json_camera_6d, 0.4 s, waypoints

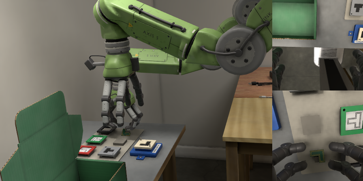R -48 135 1259, 4 96 29, -91 -9 39, 37, tips 18 -26 131, 18 27 130, -18 26 131, -18 -27 131. L -29 51 889, 9 96 26, 33 -28 90, 126, tips 18 74 147, 18 -74 147, -18 -74 147, -18 74 147. Base. Camera 495, -9 -96 -26
{"right": {"position": [-0.048, 0.135, 1.259], "rotation": [-0.402, 0.281, -0.871, -0.915, -0.086, 0.394], "gripper": 0.037, "thumb": [0.018, -0.026, 0.131], "index": [0.018, 0.027, 0.130], "middle": [-0.018, 0.026, 0.131], "ring": [-0.018, -0.027, 0.131]}, "left": {"position": [-0.029, 0.051, 0.889], "rotation": [-0.939, -0.002, 0.344, 0.331, -0.279, 0.901], "gripper": 0.126, "thumb": [0.018, 0.074, 0.147], "index": [0.018, -0.074, 0.147], "middle": [-0.018, -0.074, 0.147], "ring": [-0.018, 0.074, 0.147]}, "base": [0.000, 0.000, 0.000]}

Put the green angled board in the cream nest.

{"right": {"position": [-0.043, 0.166, 1.269], "rotation": [-0.295, 0.280, -0.914, -0.955, -0.066, 0.288], "gripper": 0.037, "thumb": [0.018, -0.026, 0.131], "index": [0.018, 0.026, 0.130], "middle": [-0.018, 0.026, 0.131], "ring": [-0.018, -0.027, 0.131]}, "left": {"position": [-0.029, 0.051, 0.889], "rotation": [-0.939, -0.001, 0.345, 0.331, -0.279, 0.901], "gripper": 0.126, "thumb": [0.018, 0.074, 0.147], "index": [0.018, -0.074, 0.147], "middle": [-0.018, -0.074, 0.147], "ring": [-0.018, 0.074, 0.147]}, "base": [0.000, 0.000, 0.000]}
